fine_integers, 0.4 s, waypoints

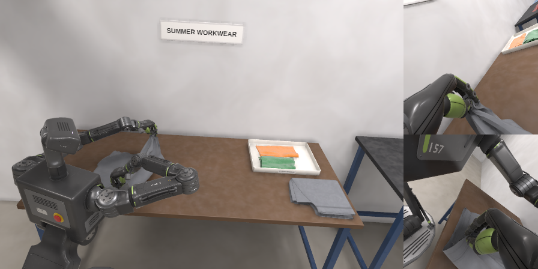R 277 -78 125, -1 8 -100, -17 98 8, 0, tips 13 44 122, 21 56 126, 3 57 126, -12 50 121, -28 51 110. L 703 -51 198, 37 -21 -91, -85 33 -42, 0, tips 11 -55 118, 25 -49 123, 4 -60 127, -13 -49 122, -27 -51 109. Base. Camera -654 -829 1154, 81 28 -52, 35 -93 5
27747,-7752,12536,-2752,31265,1309,0,1255,4446,12226,2085,5602,12592,348,5673,12553,-1202,4962,12142,-2786,5150,10954,70280,-5120,19797,-16196,23910,-5743,0,1095,-5476,11797,2485,-4946,12336,401,-6003,12743,-1286,-4948,12199,-2748,-5090,10944,0,0,0

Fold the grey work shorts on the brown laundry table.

27820,-7627,12542,-2751,31271,1308,17,1751,5831,11643,1983,4441,12157,426,5007,12247,-1202,4947,12137,-2767,5215,10953,70394,-4969,19880,-16184,23909,-5748,0,1971,-7605,10452,1905,-3532,11588,492,-4261,11987,-1279,-4999,12185,-2742,-5086,10944,-1,-4,2
